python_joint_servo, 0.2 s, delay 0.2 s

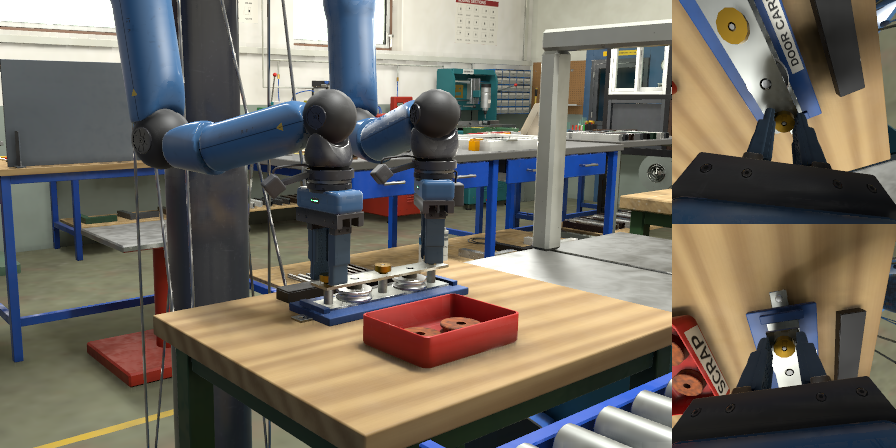R joints -22 1 103 0 -104 -70, 413 -84 941, 0 0 -100, -100 -3 0, 32. L joints -16 -1 106 0 -105 71, 412 124 943, -1 1 -100, -82 57 1, 25. Torso joints 822. Base. Camera 1235 -698 1191, -78 60 -17, 61 80 0
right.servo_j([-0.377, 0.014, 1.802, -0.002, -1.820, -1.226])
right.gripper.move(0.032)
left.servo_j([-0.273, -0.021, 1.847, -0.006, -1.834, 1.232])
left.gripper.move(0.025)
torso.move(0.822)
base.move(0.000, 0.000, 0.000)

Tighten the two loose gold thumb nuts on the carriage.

right.servo_j([-0.378, 0.010, 1.806, -0.002, -1.819, -0.949])
right.gripper.move(0.013)
left.servo_j([-0.273, -0.024, 1.850, -0.004, -1.827, 0.956])
left.gripper.move(0.013)
